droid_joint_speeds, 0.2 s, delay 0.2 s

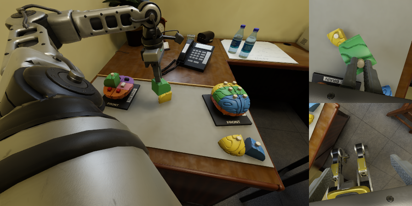R joints 136 48 -98 120 -50 98 -107, 299 -165 1103, 0 0 -100, 0 -100 0, 110. L joints 45 94 -39 113 -81 86 -27, 353 410 941, 10 -12 -99, -74 -67 0, 14. Torso joints 357. Base. Head 54 45. Camera 87 66 1232, 41 58 -71, 81 -58 0

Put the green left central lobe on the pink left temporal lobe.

[0.01, 0.00, 0.01, -0.01, 0.01, 0.01, 0.00, 0.00, 0.22, 0.27, -0.47, -0.68, 0.27, 0.19, -2.03, 1.00, -0.005, 0.000, 0.000, 0.00, 0.00, 0.00]
